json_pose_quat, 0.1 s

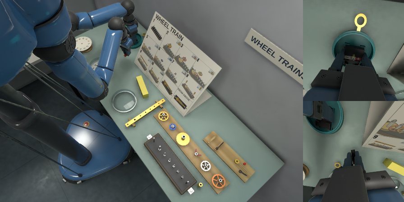R 467 -70 82, 18 1 -98, 6 -100 0, 12. L 605 17 28, 0 0 -100, -36 -93 0, 53. Base. Camera -69 -659 955, 37 29 -88, 60 -80 -1
{"right": {"position": [0.467, -0.070, 0.082], "rotation": [0.004, -0.996, -0.029, -0.088], "gripper": 0.012}, "left": {"position": [0.605, 0.017, 0.028], "rotation": [0.000, -0.983, 0.184, 0.001], "gripper": 0.053}, "base": [0.000, 0.000, 0.000]}

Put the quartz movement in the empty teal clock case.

{"right": {"gripper": 0.000}, "left": {"position": [0.604, 0.018, 0.026], "gripper": 0.043}}
